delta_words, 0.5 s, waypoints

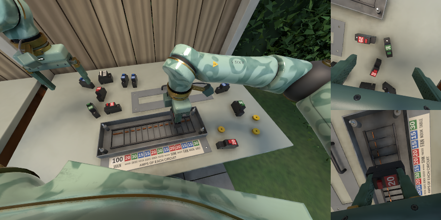R 40 364 224, 0 100 0, 21 0 -98, 43. L -349 280 305, 0 100 -1, -96 -1 -26, 110. Base. Head 9 56. Camera 492, 0 83 55, 100 0 0

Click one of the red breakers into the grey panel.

R left 1 down 48 tipaway 0 close 12 L near 1 tipaway 0 B500500500 E499500
